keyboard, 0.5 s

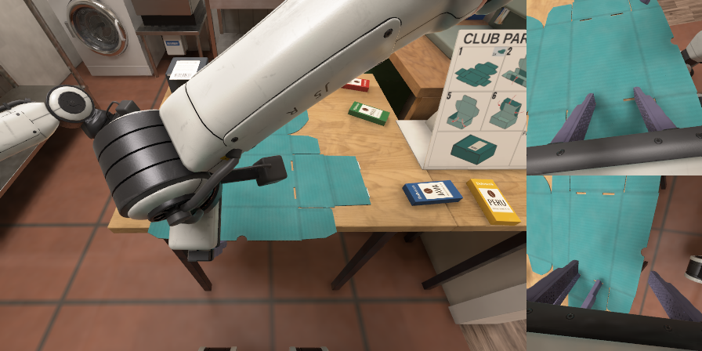R -76 359 222, 0 90 44, 0 44 -90, 128. L -160 442 342, 65 76 0, 0 0 -100, 71. Base. Head 0 52. Camera 460, 0 78 62, 100 0 0

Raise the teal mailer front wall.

R> a2 f42 w6 i3 x8 L> f1 s1 x1
